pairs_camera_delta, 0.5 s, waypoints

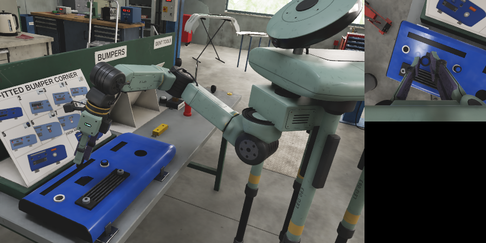R -293 97 832, -40 85 33, 5 -34 94, 23. Base. Camera 626, 9 -91 -41

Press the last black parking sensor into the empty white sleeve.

position x=-39 y=+70 z=-52 rotation rx=+5.2 ry=-8.0 rz=-5.0 grip=-10 | base forward=+0 left=+0 turn_left=+0.0
